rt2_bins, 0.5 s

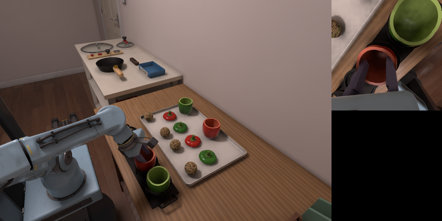R 357 -244 75, 36 -28 -89, -61 -79 0, 39. Camera 223 -631 587, 40 70 -59, 87 -50 0

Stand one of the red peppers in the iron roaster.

0 129 128 126 128 128 128 114
